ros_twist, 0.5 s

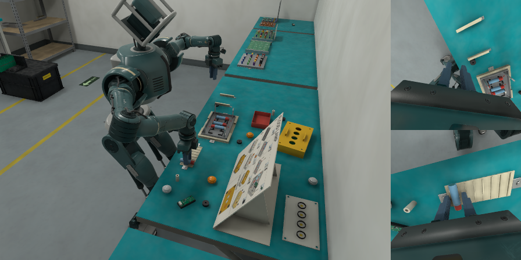R 330 -231 23, 1 0 -100, 0 100 0, 28. L 272 378 150, 1 -1 -100, 79 -62 1, 22. Base. Camera 644 -1100 826, -25 78 -57, 95 32 2

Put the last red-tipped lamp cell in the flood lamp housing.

right_twist: {linear: {x: 0.000, y: 0.000, z: 0.005}, angular: {x: 0.00, y: 0.00, z: 0.00}}
right_gripper: {position: 0.000}
left_twist: {linear: {x: 0.000, y: 0.000, z: 0.000}, angular: {x: 0.00, y: 0.00, z: 0.00}}
left_gripper: {position: 0.022}
cmd_vel: {linear: {x: 0.000, y: 0.000}, angular: {z: 0.000}}
